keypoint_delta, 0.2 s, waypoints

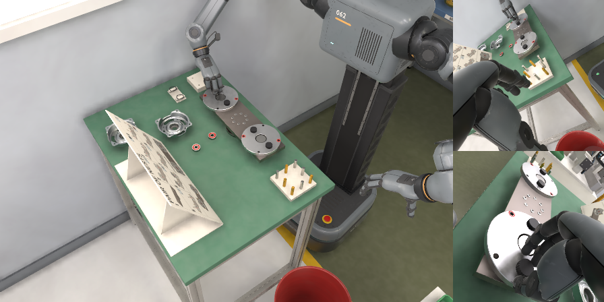R -77 1050 1161, 1 100 -3, 43 -3 -90, 27, tips 18 26 123, 26 73 124, 6 65 123, -13 40 62. L 405 882 536, 0 100 0, 68 0 -74, 96, tips 17 13 122, 29 -106 123, 6 -107 125, -18 -107 121. Base. Camera 1124, -2 78 62, 100 3 0

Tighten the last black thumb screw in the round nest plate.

R506483490494500500511499500t499497501i500499500m500506502r500500505 L500500499499500501499500501 B500500501
